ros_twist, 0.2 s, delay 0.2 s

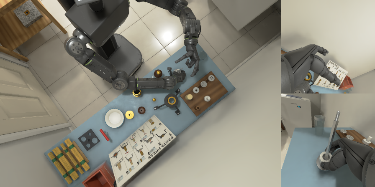R 559 140 38, -33 36 -87, 76 65 -2, 33, tips 13 16 104, 21 61 105, 5 62 105, -8 36 47, -18 35 43. L 559 54 435, 5 -100 -6, -99 -6 13, 81, tips 13 11 103, 20 -89 104, 5 -89 105, -8 -34 56, -18 -33 50. Base. Camera 525 -231 1255, -5 7 -100, 75 66 0

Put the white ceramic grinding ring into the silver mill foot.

right_twist: {linear: {x: -0.003, y: -0.001, z: -0.003}, angular: {x: 0.00, y: 0.00, z: 0.00}}
right_gripper: {position: 0.018}
right_thumb: {thumb_x: 0.008, thumb_y: 0.094, thumb_z: -0.046}
right_index: {index_x: -0.003, index_y: -0.040, index_z: -0.015}
right_middle: {middle_x: -0.005, middle_y: -0.044, middle_z: -0.016}
right_ring: {ring_x: 0.000, ring_y: 0.000, ring_z: 0.000}
right_little: {little_x: 0.000, little_y: 0.000, little_z: 0.000}
left_twist: {linear: {x: 0.000, y: 0.000, z: 0.000}, angular: {x: 0.00, y: 0.00, z: 0.00}}
left_gripper: {position: 0.081}
left_thumb: {thumb_x: 0.000, thumb_y: 0.000, thumb_z: 0.000}
left_index: {index_x: 0.000, index_y: 0.000, index_z: 0.000}
left_middle: {middle_x: 0.000, middle_y: 0.000, middle_z: 0.000}
left_ring: {ring_x: 0.000, ring_y: 0.000, ring_z: 0.000}
left_little: {little_x: 0.000, little_y: 0.000, little_z: 0.000}
cmd_vel: {linear: {x: 0.000, y: 0.000}, angular: {z: 0.00}}
